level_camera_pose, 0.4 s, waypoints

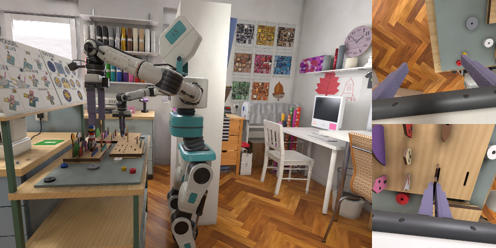R -457 334 1472, 0 100 0, 99 0 14, 5. L -337 126 779, 0 100 0, -17 0 99, 128. Base. Camera 416, 1 17 99, 100 -4 0
R386584618500600500599500514005 L416532445500600500483500599128 B500500500

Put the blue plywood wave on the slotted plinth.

R383582589500600500599500514000
